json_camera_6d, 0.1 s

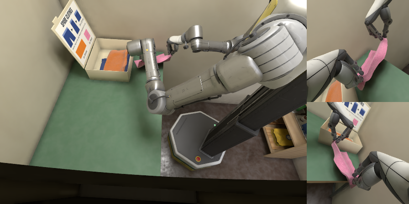R 117 -347 1047, -12 45 89, -84 -52 15, 1, tips 16 36 134, 25 52 135, 2 54 136, -11 50 131. L -61 -292 1009, -2 41 91, -21 89 -40, 0, tips 16 -36 134, 26 -51 135, 3 -49 134, -11 -51 131. Base. Camera 1654, 3 -50 -87
{"right": {"position": [0.117, -0.347, 1.047], "rotation": [-0.530, 0.725, -0.440, -0.839, -0.522, 0.150], "gripper": 0.001, "thumb": [0.016, 0.036, 0.134], "index": [0.025, 0.052, 0.135], "middle": [0.002, 0.054, 0.136], "ring": [-0.011, 0.050, 0.131]}, "left": {"position": [-0.061, -0.292, 1.009], "rotation": [0.978, 0.198, -0.068, -0.208, 0.892, -0.401], "gripper": 0.000, "thumb": [0.016, -0.036, 0.134], "index": [0.026, -0.051, 0.135], "middle": [0.003, -0.049, 0.134], "ring": [-0.011, -0.051, 0.131]}, "base": [0.000, 0.000, 0.000]}

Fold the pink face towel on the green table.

{"right": {"position": [0.111, -0.348, 1.031], "rotation": [-0.515, 0.735, -0.442, -0.848, -0.513, 0.135], "gripper": 0.000, "thumb": [0.020, 0.068, 0.120], "index": [0.020, 0.034, 0.126], "middle": [0.005, 0.042, 0.130], "ring": [-0.011, 0.051, 0.131]}, "left": {"position": [-0.065, -0.290, 0.989], "rotation": [0.983, 0.175, -0.055, -0.182, 0.897, -0.403], "gripper": 0.000, "thumb": [0.019, -0.066, 0.121], "index": [0.020, -0.034, 0.126], "middle": [0.005, -0.042, 0.130], "ring": [-0.011, -0.052, 0.131]}, "base": [0.000, 0.000, 0.000]}
